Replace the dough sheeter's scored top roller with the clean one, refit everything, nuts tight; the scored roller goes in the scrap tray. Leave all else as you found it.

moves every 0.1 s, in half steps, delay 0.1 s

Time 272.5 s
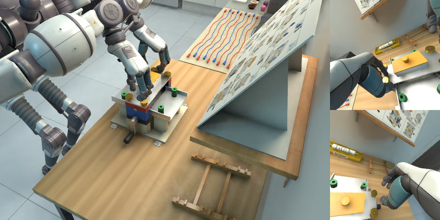C543 R479645425500600500562500422037t519530653i534587654m509588654e382610368 L492657478499600499401499516023t534463652i533414654m506423652e489592599

R434452439500464500500t501488500i500510500m500511500e386504460 L499500498505380497500t489499501i501506500
R436450438502464499500t501488500i500510500m500511500e385508465 L499500498505414497500t495497500i500509500m501498501
R439454443503464501500t500489500i500511500m500511500e389508472 Lt499495500
R448462454501470502500t500489500i500511500m500511500 L501500502503496498500t500493498i499501499m500504499
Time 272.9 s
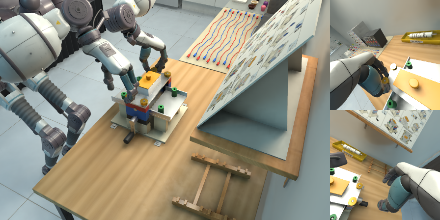C543 R467636413500600500580500440066t521515653i534601655m509603654e360610360 L492657477499600499413499450021t522462653i534421654m509418654e491587576

R458468464500476500500t500491500i500509500m500509500 L499500503502506499500t502477493i498507497m499512496
R472476475500484500500m500504500 L501500502500508500500t504464484i498515494m499519492
R483488482500490500500 L501500502500508500500t505456478i497521492m499520490
R492494491 L502500503500532500500m499519491
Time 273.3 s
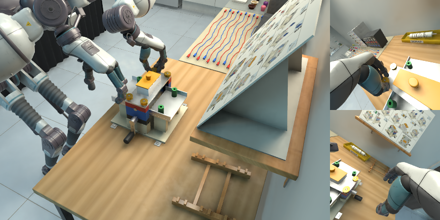C543 R459630406500600500588500453086t521505653i534611655m509612654e344611357 L492658477500600500412500453015t522457652i534422653m509422653e491587575

R497498495501498502500 L502500503500564500500i497521493m499520491e497504567
L504500502498594501500i497522492
R501498502 L504500502498610501500e490532622
L504500500498586501500t497459479m500516492
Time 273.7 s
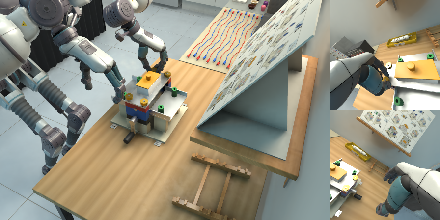C543 R458629405500600500589501454086t521505653i534611655m509612654e342611357 L492658479500600501400500499012t531456652i534420654m508427652e490588586

L502498496498544501500t491460480m500512494
L500498493t487462481m500508496
Lt485464482m501506496
Lt483466484i497522492m501505497
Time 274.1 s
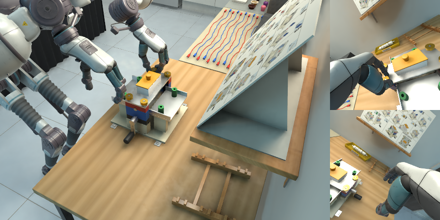C543 R458629405499600500589501454086t521505653i534611655m509612654e342611357 L492658479500600501404500527009t536455651i534419654m507431651e489593599

Lt482468485i497521493
Lt481469486i496520493m501505497
R500504496 Lt480471486
Lt479472487i496518494
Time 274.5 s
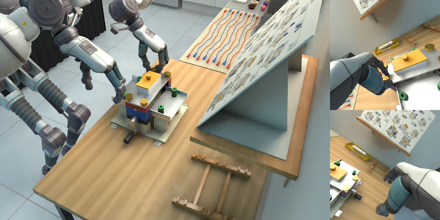C543 R458629405499600500589501454086t521505653i534611655m509612654e342611357 L492658479500600500404500526010t535455651i535420654m507429652e489593599

R501504497 Lt480471486m502511495
Lt485467484m501518492
Lt486466483
Lt485466483
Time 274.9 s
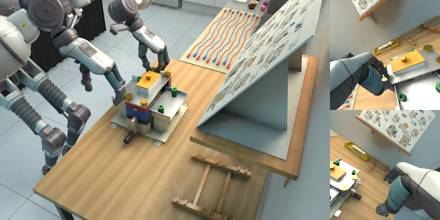C543 R458630404499600501589501454086t521505653i534611655m509612654e342612357 L492657477500600500404500527012t529455652i533425653m508421654e489593598

Lt493474489i499510497m500515494
L503500505500500500500t495491497i500503499m500505498
L503498505t500501500i500499500m500499500
L503488505
L504472507
L510452517498502501500
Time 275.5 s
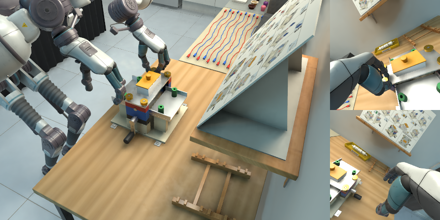C543 R458630404499600501589501454086t521505653i534611655m509612654e342612357 L492657478500600500404500527016t531458652i534423653m508420654e489592598

L518438531498506501500t498502500i500498500m500498500e489510545
L531438549500510500500t496510501i500492501m501493500e485520566
L540444560500512500500t494514501i500487501m501490500e478518578
L544446567500514500500t495514500i500486501m501489500e471516586
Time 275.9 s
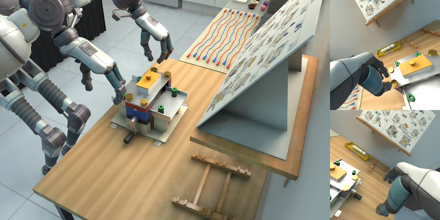C543 R458630405499600501589501454086t521505653i534611655m509612654e342611357 L495646484500600500405500530021t528460652i534420653m508418654e487593607

L542444568501514502500t496513500i500487500m501489500e478536578
L541448566501514502500t498512500i500488500m500489500
L540454560500512500500t498512500i500488500m500489500
L534462550500510500500t499512500i500489500m500489500
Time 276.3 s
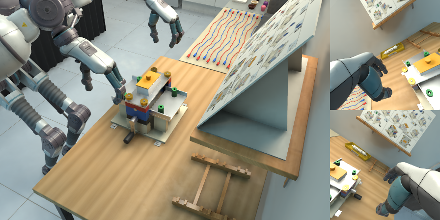C543 R458630405499600500589501454086t521505653i534611655m509612654e342612357 L504635497500600500408500540054t522478653i534403654m509403654e482599622

L524470537500508500500t500512500i500489500m500489500
L516480523t500511500i500490500m500490500
L508488514500502500500t500507500i500494500m500495500
L505494509i500499500m500499500
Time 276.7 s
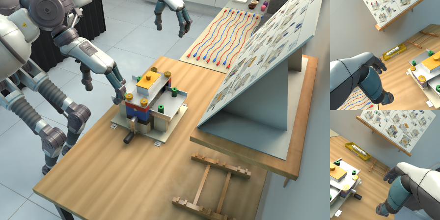C543 R458630405499600500589501454086t521505653i534611655m509612654e342612357 L509628506500600500411500545083t522493653i534388654m509389654e478601630

Li500502500
L502498503
L501500502
hold
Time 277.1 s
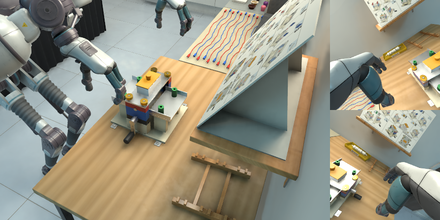C543 R458630405499600500589501454086t521505653i534611655m509612654e342612357 L510627507500600500411500545088t521496653i534388654m509388654e478601631

L500500500500502500500
hold
L500500500500500500500
hold
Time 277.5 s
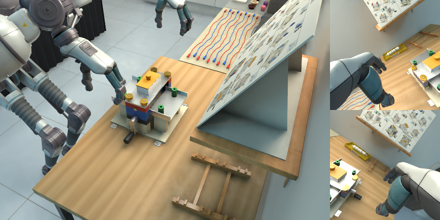C543 R458630405499600500589501454086t521505653i534611655m509612654e342612357 L510627507500600500411500546088t521496653i534388654m509388654e478602631

hold
hold
hold
hold
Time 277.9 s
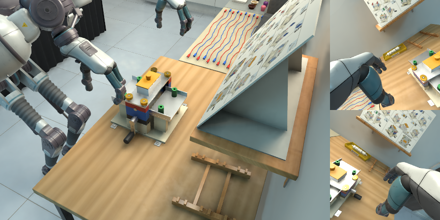C543 R458630405499600500589501454086t521505653i534611655m509612654e342612357 L510627507500600500411500545088t521496653i534388654m509388654e478601631

hold
hold
hold
hold
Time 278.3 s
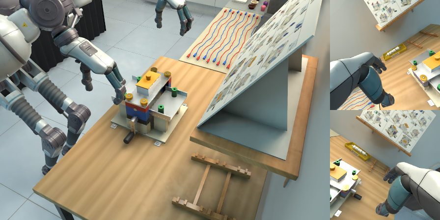C543 R458630405499600500589501454086t521505653i534611655m509612654e342612357 L510627507500600500411500545088t521496653i534388654m509388654e478601631

done
